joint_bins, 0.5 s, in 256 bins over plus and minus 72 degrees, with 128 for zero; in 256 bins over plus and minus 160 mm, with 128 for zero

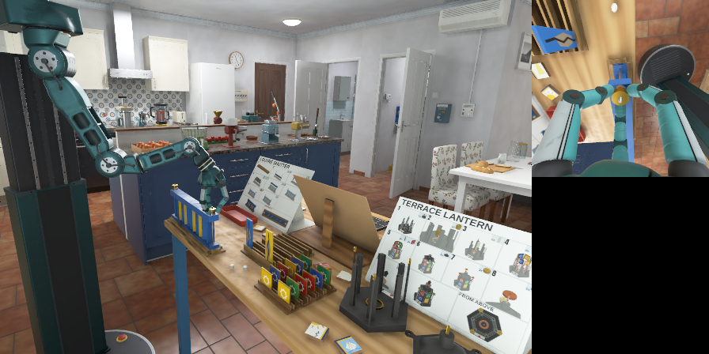R joints -48 18 91 -8 -69 -169, 405 334 176, 0 0 -100, -81 -59 0, 22, tips 0 -20 153, 17 10 153, -16 9 153. Torso joints 837. Base. Camera 1208 -458 589, -56 79 -25, 81 58 2

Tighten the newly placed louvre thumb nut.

117 138 112 79 99 215 9 128 134 124 120 123 122 136 124 122 128 128 128 128
